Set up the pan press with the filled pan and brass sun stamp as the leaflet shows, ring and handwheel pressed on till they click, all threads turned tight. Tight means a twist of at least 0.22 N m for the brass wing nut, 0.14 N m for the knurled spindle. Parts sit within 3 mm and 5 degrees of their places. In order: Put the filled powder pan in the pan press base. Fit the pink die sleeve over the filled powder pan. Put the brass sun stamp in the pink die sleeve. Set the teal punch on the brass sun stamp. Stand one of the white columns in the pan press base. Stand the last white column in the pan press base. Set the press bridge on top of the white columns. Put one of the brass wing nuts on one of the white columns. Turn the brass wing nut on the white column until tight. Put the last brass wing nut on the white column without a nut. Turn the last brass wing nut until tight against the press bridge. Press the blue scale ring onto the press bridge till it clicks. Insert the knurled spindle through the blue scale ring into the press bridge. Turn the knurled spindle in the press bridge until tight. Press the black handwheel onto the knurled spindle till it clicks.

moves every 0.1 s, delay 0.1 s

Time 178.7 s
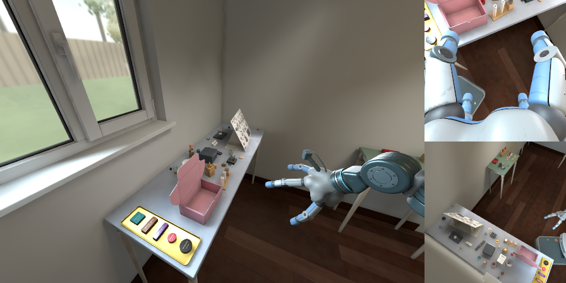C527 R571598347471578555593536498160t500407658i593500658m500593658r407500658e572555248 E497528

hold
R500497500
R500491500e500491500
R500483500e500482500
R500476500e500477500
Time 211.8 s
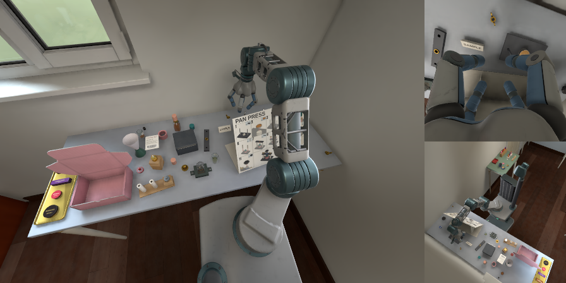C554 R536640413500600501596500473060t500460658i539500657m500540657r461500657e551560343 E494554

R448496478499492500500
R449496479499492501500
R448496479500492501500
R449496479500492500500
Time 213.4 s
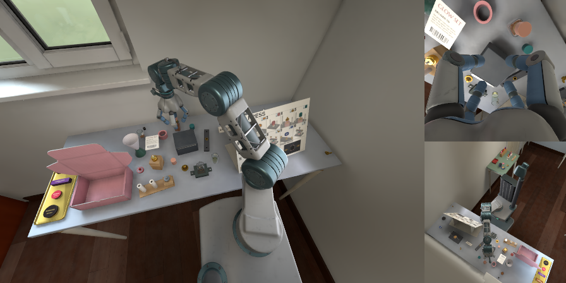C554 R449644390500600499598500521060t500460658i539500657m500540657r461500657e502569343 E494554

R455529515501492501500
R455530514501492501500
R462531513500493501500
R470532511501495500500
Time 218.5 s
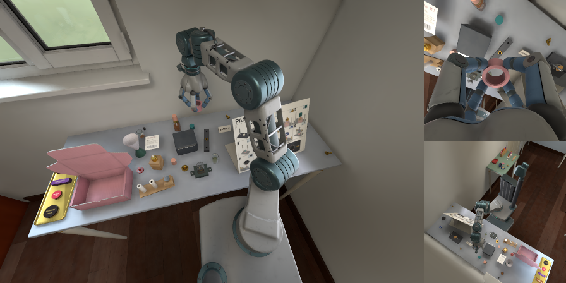C554 R488619394499600500599501488046t500468657i533500657m500534657r468500657e530554335 E494554

R549518521499507499500
R548518521500507500500
R549517520500507500500
R549516520500507500500
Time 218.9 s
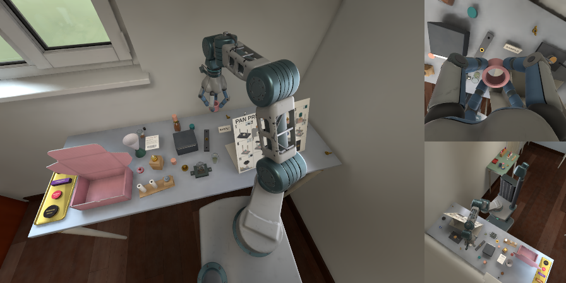C554 R509627402500600500598500478046t500468657i533500657m500534657r468500657e540555337 E494554

R548517520500508500500e522508509
R548518520500508500500
R549517520501507500500
R549517521501507500500
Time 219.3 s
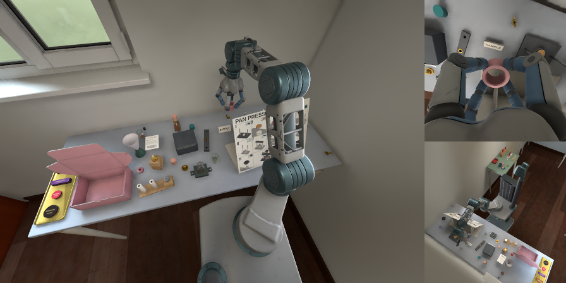C554 R529634410499600500595500468046t500468657i533500657m500534657r468500657e548558342 E494554

R548517521500508500500
R549517520500508499500
R548518520501507499500
R547519519501507500500
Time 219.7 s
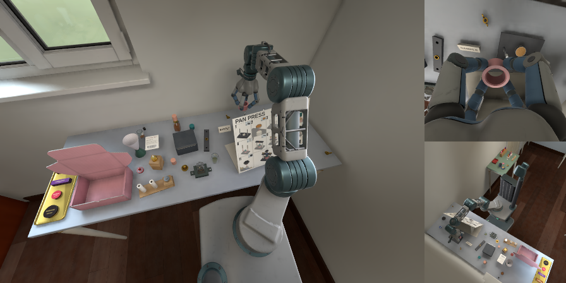C554 R553643419500600500590500456046t500468657i533500657m500534657r468500657e556564348 E494554

R544525519500508500500
R539531517500508500500e518523517
R523539510501507499500e512521512
R509543503501505499500
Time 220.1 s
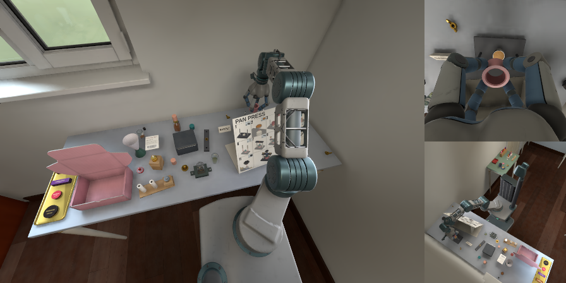C554 R566655425500600500585500447046t500468657i533500657m500534657r468500657e563573355 E494554

R499536500t500509497i485501495r515501494
R498524500500501500500
R499511500
Ri485501495r515501494
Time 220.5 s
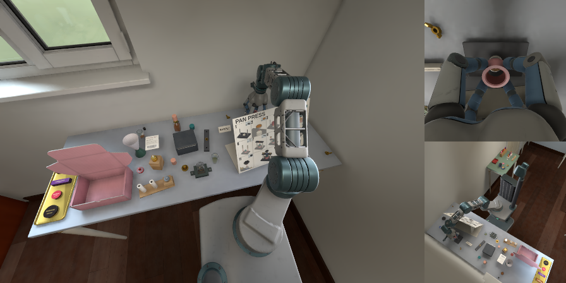C554 R566666425500600499584500445046t500468657i533500657m500534657r468500657e563577357 E494554

R499500500i485501494r515501494
Ri485501494r515501494
Ri485501494r515501494
R500502499501500500500i486501495r515501494
R499506499i486501495r515501494
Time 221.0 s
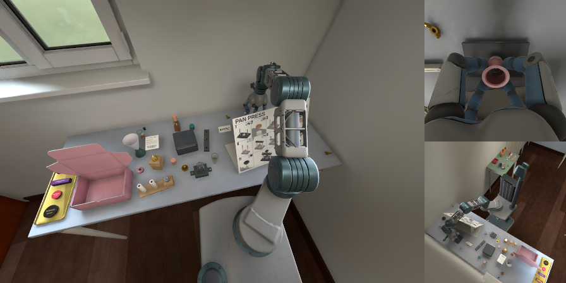C554 R566666425500600500584500445046t500468657i533500657m500534657r468500657e564576357 E494554

R500508499i485501495r515501494
R500508500i485501495r515501494
R500507500i485501494r515501494
R500506499i485501494r515501494
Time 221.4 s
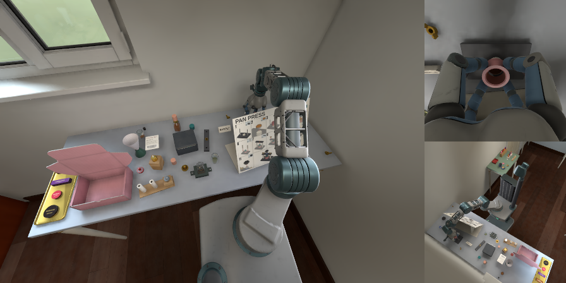C554 R566669425500600500584500445046t500468657i533500657m500534657r468500657e564577357 E494554

R500507500i485501494r515501494
R500508500i485501494r515501494
R500510500i485501495r515501494
R500510500i485501495r515501494
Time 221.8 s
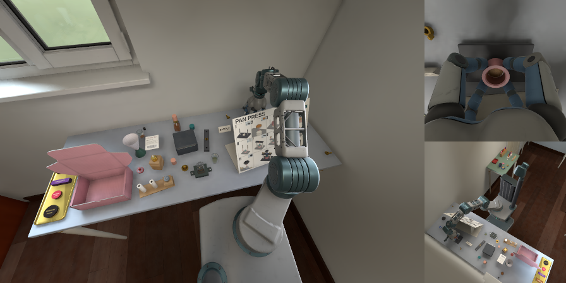C554 R566673425500600500584500445046t500468657i533500657m500534657r468500657e564579358 E494554

R500508500i485501494r515501494
Ri485502494r515502494
Ri485502494r515502494
Ri485502494r515502494
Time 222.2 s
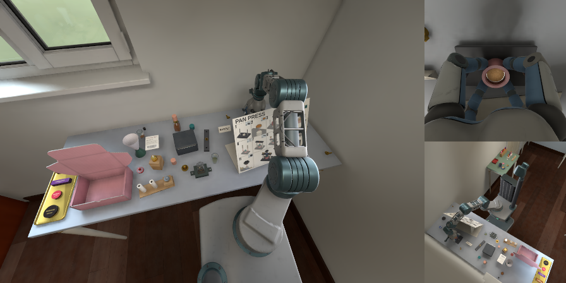C554 R566675425500600500584500445046t500468657i533500657m500534657r468500657e564580359 E494554

Ri485502494r515502494
Rt500507498i489501496m500489496r511501496
Rt500502499i496500499m500496499r504500499
Rt500499500i501500500m500501500r499500500
Rt500497500i503500500m500503500r497500500
Rt500496500i504500500m500504500r496500500
hold
Rt500497500i501500500m500501500
Ri501500500r498500500
R500499500
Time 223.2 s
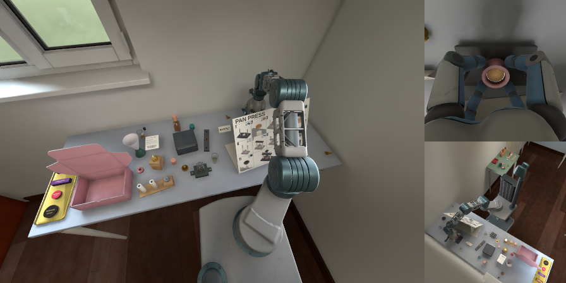C554 R566676425500600500584500445057t500462657i538500657m500538657r463500657e564580359 E494554

R500491500
R500482500m500501500
R500478500
R500480500
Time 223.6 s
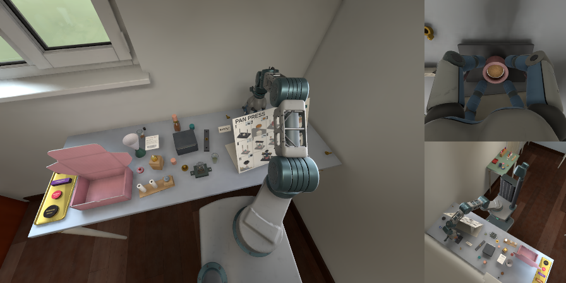C554 R566670425500600501584500445057t500462657i538500657m500538657r462500657e564577358 E494554

R500488500
hold
hold
hold
R500491500500498500500t500512500i489500500m500489500r512500500
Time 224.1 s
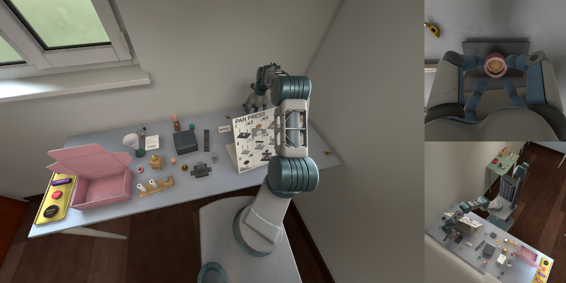C554 R566667424500600500584500445058t500462657i538500657m500539657r462500657e563576357 E494554

R498480499500496500500
R493467496500493500500t500511500i488500500m500489500r511500500
R485461492500490500500i495500500m500496500e495483486
R473464486500488500500t500502500i496500500m500496500r503500500e491481482
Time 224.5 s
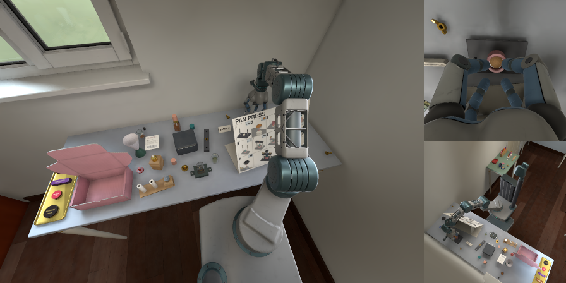C554 R564657423500600501588501452034t500474657i527500657m500528657r473500658e562570353 E494554

R463472479499487500500t500507497i490500496m500490496r511500496e486480480
R455484475499487500500t500499500i499500500m500498500r501500500e483481480
R451492474500488500500t500498501m500500501e482484482
R451496474500490500500e482487483
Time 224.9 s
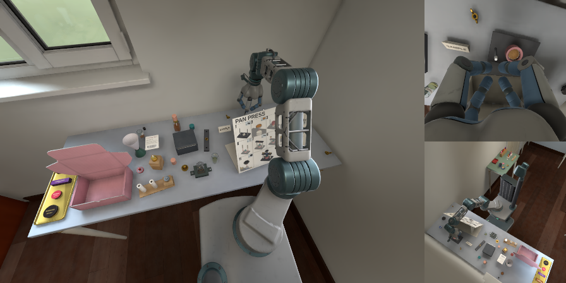C554 R548647415500600501595500469026t500477657i522500656m500522656r479500656e555562344 E494554

R451497474499490500500
R451497474499490500500
R451497474499490500500
R451497473500489500500
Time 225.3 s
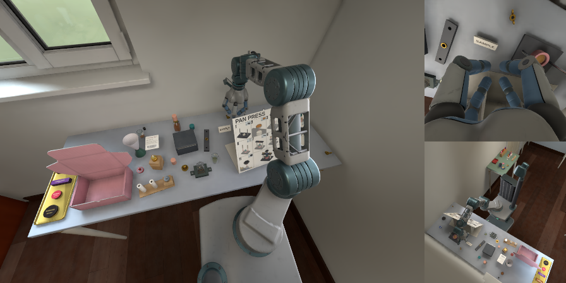C554 R527645404500600501599500483030t500475658i524500657m500524657r476500657e547557338 E494554

R451497473500489500500
R451497474500489500500
R451497474499490501500
R452497474499490501500
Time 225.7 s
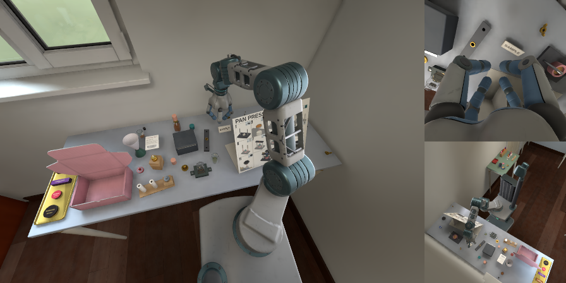C554 R506644394500600501600500499030t500475658i524500657m500524657r476500657e539555334 E494554

R452498473499490500500
R453500471500489500500e480502493
R455503468500489500500
R462507463500489500500
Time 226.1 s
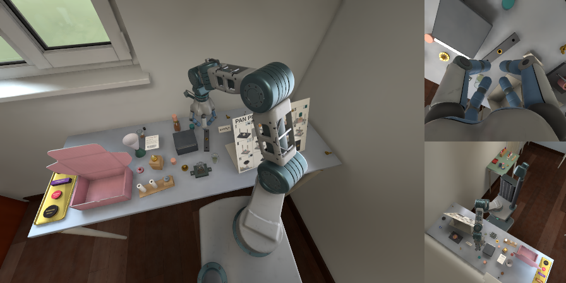C554 R486644382500600501599500515030t500475658i524500657m500524657r476500657e530555330 E494554

R467512458500488500500
R473517455500488501500
R479519453500489501500
R483521452499490500500
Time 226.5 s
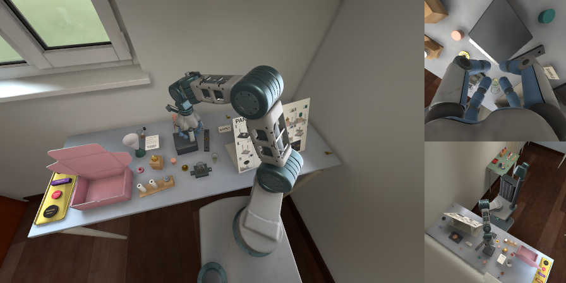C554 R472649365500600501595500531030t500475658i524500657m500524657r476500657e525554325 E494554

R484523453499490500500
R486526459499491500500
R489528467500493500500
R494526481500496500500
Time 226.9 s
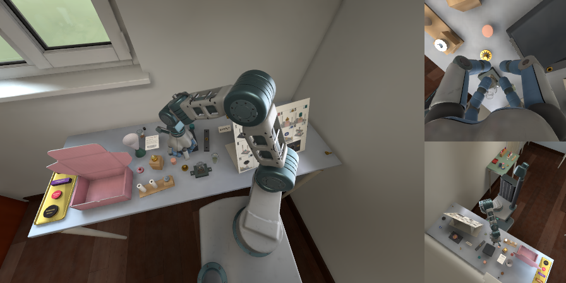C554 R465660346500600500590499544030t500475658i524500657m500524657r476500657e518555320 E494554

R498521492
R500512499
hold
hold
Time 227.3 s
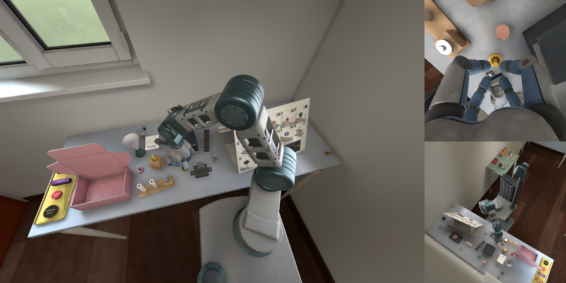C554 R464667343501600501589499546030t500475658i524500657m500524657r476500657e516557321 E494554

hold
hold
R500507501
R500516501e496509504
R500523501
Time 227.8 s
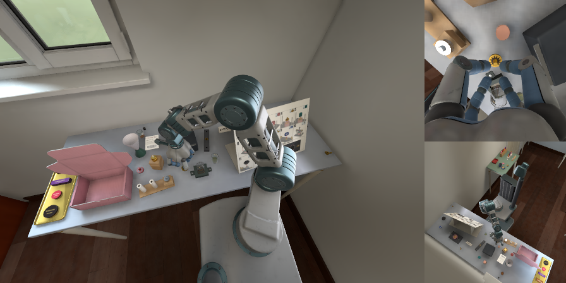C554 R464670343500600500589499546030t500475658i524500657m500524657r476500657e515558321 E494554

R500524500500499501500
R500520500
R500514500
R500507500
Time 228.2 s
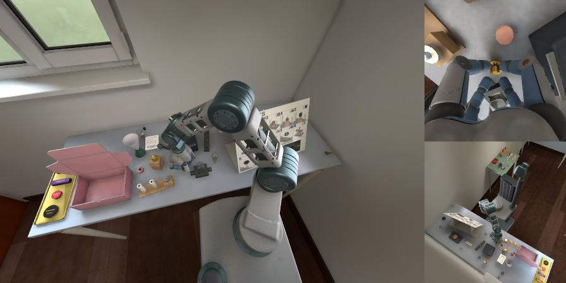C554 R464679343500600500589500546030t500475658i524500657m500524657r476500657e511562323 E494554

R500502500
hold
hold
Rt500506500i496500500m500495500r505500500
hold
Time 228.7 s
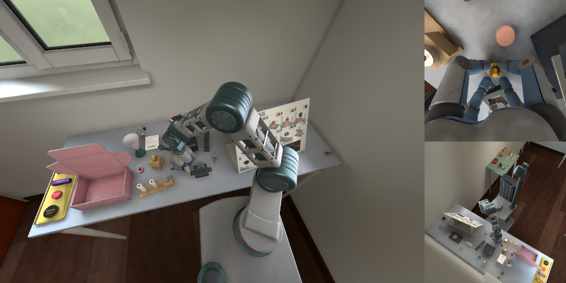C554 R464679343500600500589500546028t500477658i524500657m500523657r477500657e511562323 E494554

Rt500506500i495500500m500495500r505500500
Rt500506500i495500500m500495500r505500500
Rt500506500i495500500m500495500r505500500
Rt500506500i495500500m500495500r505500500
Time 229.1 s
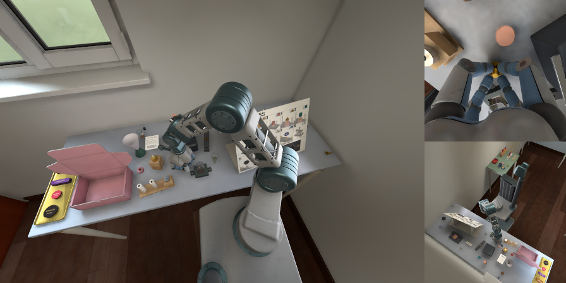C554 R464679343500600500589500546015t500484658i518500657m500518658r482500657e511562323 E494554

Rt500506499i495500500m500495500r505500500
Rt500501499i495500500m500499500r505500500
Ri495500500r501500500
Rt500505498i495500498m500493497r506500497
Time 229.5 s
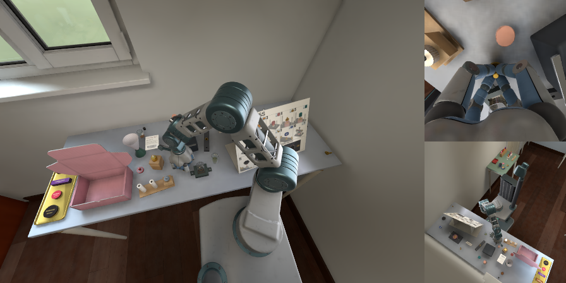C554 R464679343500600500589500546010t500487658i514500658m500516658r486500658e511562323 E494554

Rt500510496i490500494m500487493r511500493
Rr512500493
Rt500508496i490500494
Rm500488494
Rm500487494
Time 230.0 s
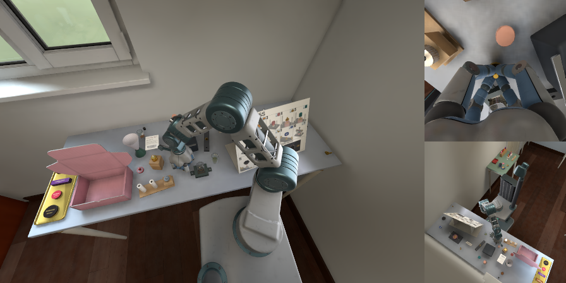C554 R464679343500600500589500546007t500489658i513500657m500515658r487500657e511562323 E494554

hold
Rt500508496i489500494m500487493
R500498500m500486493r512500494
R500491500
R502482502500501500500i488500493r513500493
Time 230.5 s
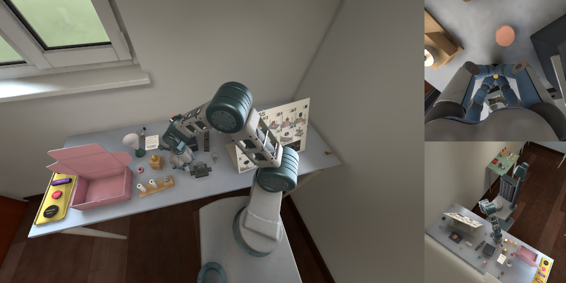C554 R464677343499600500589500546007t500489658i513500657m500515658r487500657e512562323 E494554

R510471507500503500500t500509496
R518463514500506500500t500509495m500485492
R525460520500508500500t500510495i486500492m500484491r515500492
R529461524499509499500m500483491
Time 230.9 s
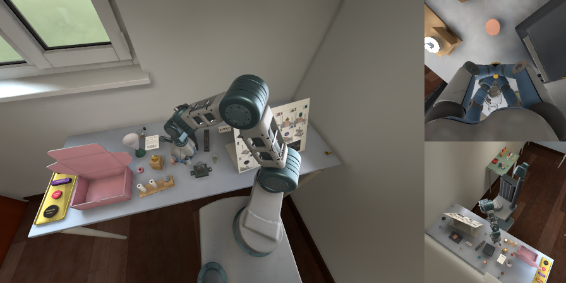C554 R470664348499600501592501540007t500489657i513500657m500514658r487500657e522555321 E494554

R530462525499509499500
R530462526500510499500
R532464527500510499500
R532466527500510500500
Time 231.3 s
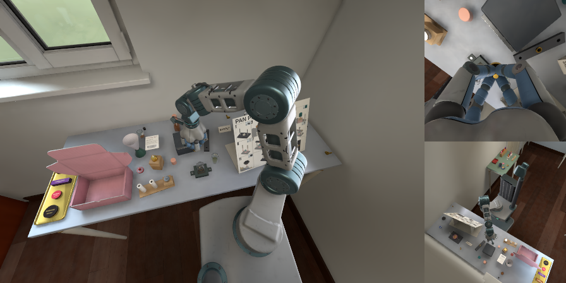C554 R484648359500600500596500526006t500489657i513500657m500514658r487500657e535550320 E494554

R534469529500510500500
R535471529500510499500
R536474531500510499500
R537476532500510500500
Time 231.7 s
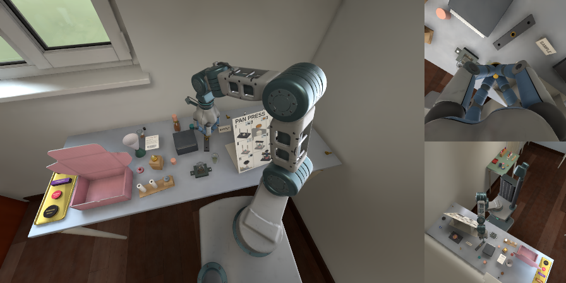C554 R499635371500600500599500512006t500489657i513500657m500514658r487500657e544548319 E494554

R539477532500509500500
R539478532500509499500
R538479532500510499500
R538479532500510500500e511505512
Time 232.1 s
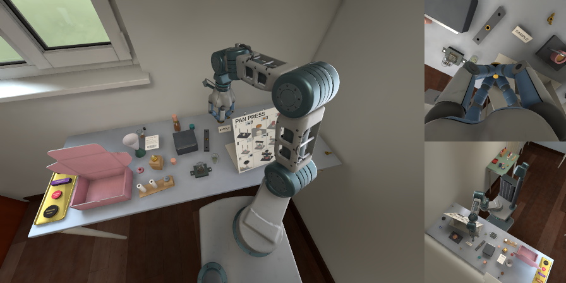C554 R515626384500600500600500498006t500489657i513500657m500514658r487500657e549549322 E494554

R539479532500510500500e511507515
R540480532500510500500
R539486534501510499500
R539494534501511499500
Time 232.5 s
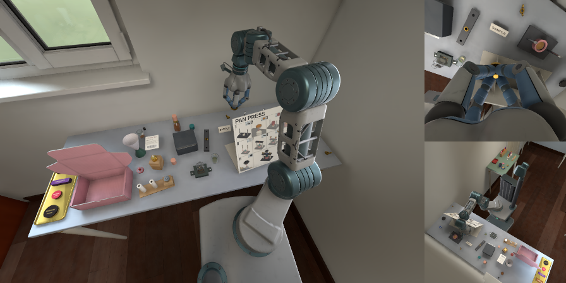C554 R532618398500600500599500483006t500489657i513500657m500514658r487500657e554552329 E494554

R539508533500512500500
R537521531500512500500
R532533527501511500500
R527539523501510499500
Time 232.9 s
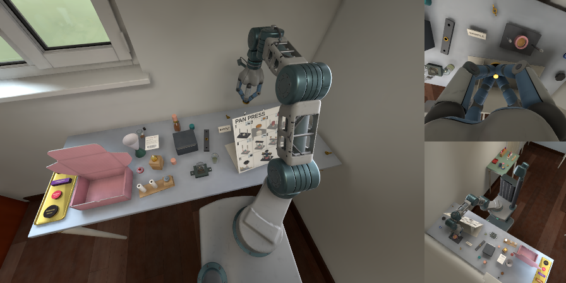C554 R548626410499600500594501467006t500489657i513500657m500514658r487500657e557557339 E494554

R525543521501510499500
R524544522501510500500
R524544521501509500500
R524544520501509500500e511526522
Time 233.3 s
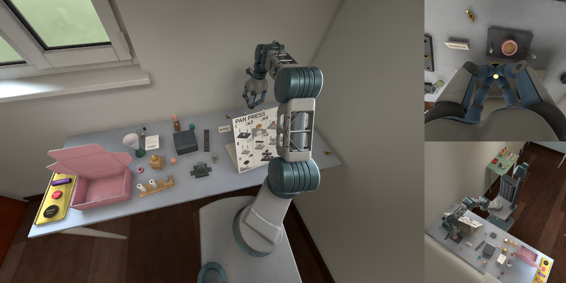C554 R559644419499600500589500454006t500489657i513500657m500514658r487500657e561565348 E494554

R520544518501508499500
R515542514501506500500
R507533507501503500500
R502522502
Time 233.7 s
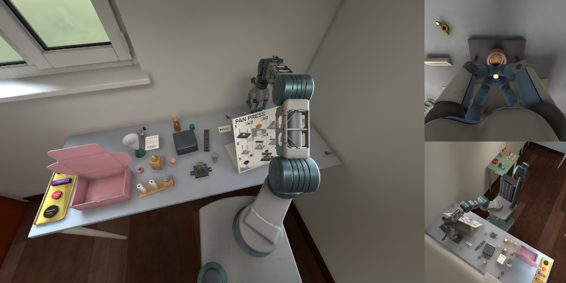C554 R566661425499600500584500446006t500489657i513500657m500514658r487500657e564575355 E494554

R500511500
hold
hold
hold
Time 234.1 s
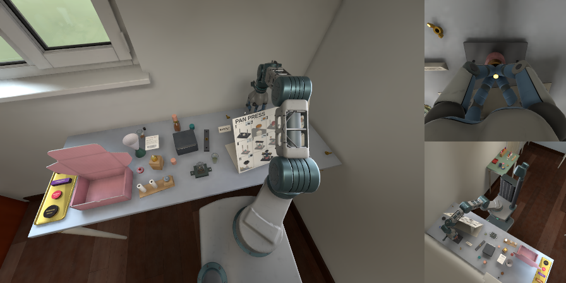C554 R566664425500600501584501446006t500489657i513500657m500514658r487500657e564576356 E494554

R499504499
R499508498499500499500
R499508498t500509495i486501492m499484491r515501491
R499507500
R500506500
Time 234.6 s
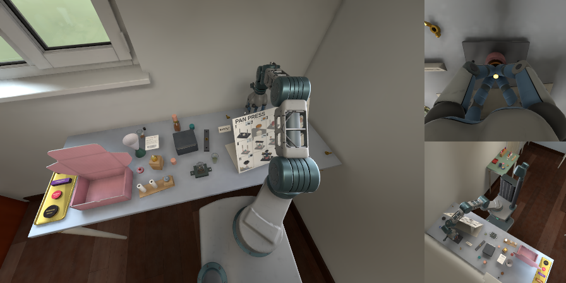C554 R566666424501600500584499446006t500489657i513500657m500514658r487500657e563577357 E494554

R500506500
R500507500
R500507500
R500504500
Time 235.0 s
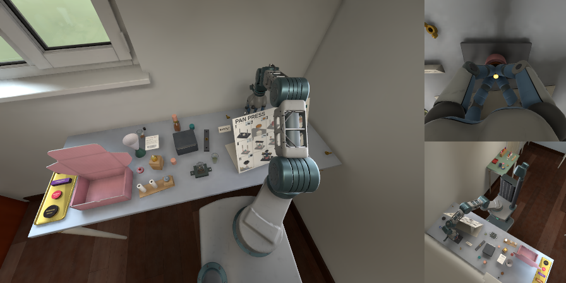C554 R566669425501600500584499446006t500489657i513500657m500514658r487500657e563578358 E494554

hold
Ri486501492m499484491r515501492
R500501500i486501492m499484491r515501492
Ri486501492m499484491r515501492
Rt500505498i493501496m499492496r508501496
Rt500500501i501500500m500500501r500500499
Rt500498500i502500500m500502500r498500500
Rt500496500i504500500m500504500r496500500
Rt500492499i507500500m500507499r493500500
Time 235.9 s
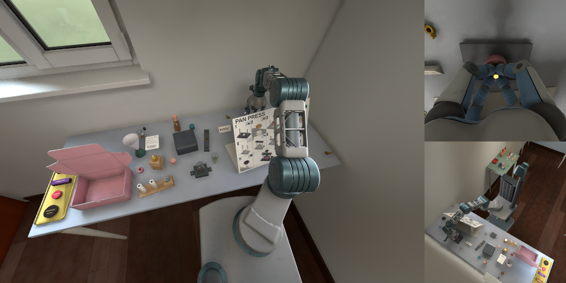C554 R566670425501600500584499446011t500487658i515500657m500517658r485500657e563578358 E494554

Rt500492499
Rt500496500i503500500m500502500r497500500
Rt500497500r498500500
R500496500t500499500
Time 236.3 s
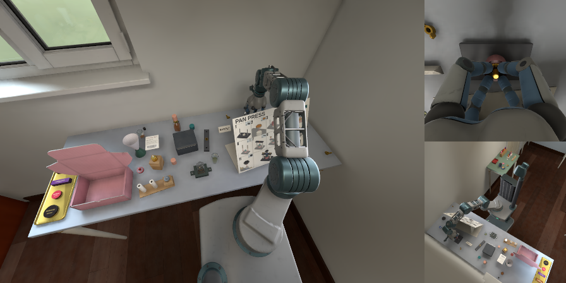C554 R566670425501600500584499446022t500480657i520500657m500521657r480500657e563578358 E494554

R500488500
R499482500t500500501
R499480500
R500485500t500501500
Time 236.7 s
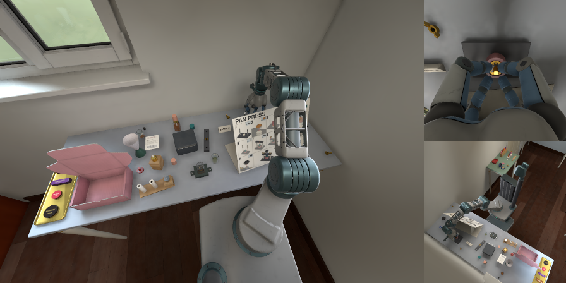C554 R565664425501600500584499446023t500479658i520500657m500521658r479500657e563575356 E494554

hold
hold
hold
R500491500t500490500i510500500m500509499r490500500
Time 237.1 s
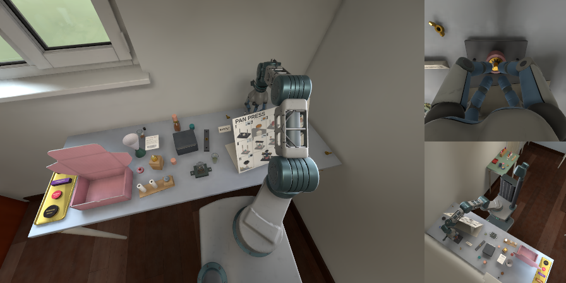C554 R566662425501600500584499446022t500480657i520500657m500521658r479500657e563575356 E494554

R498481499
R491469496500499500500m500508500
R482464493500498500500
R468470487500498500500e488484485
